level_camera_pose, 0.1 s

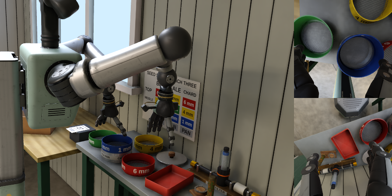R 90 480 1238, 0 100 0, -43 0 90, 126, tips 0 -75 145, 23 74 147, 0 74 147, -23 74 147. L -142 604 1578, 11 99 11, 71 0 -71, 126, tips 0 98 129, 23 -96 133, 0 -97 132, -23 -98 132. Base. Camera 720, 2 26 97, 100 -6 0
R522620560500600500457500590126t500500500i500500500m500500500r500500500 L464651645511599511571500429126t500500500i500500500m500500500r500500500 B500500500

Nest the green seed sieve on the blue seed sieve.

L460651653506599510581500441126i500499499m500501500
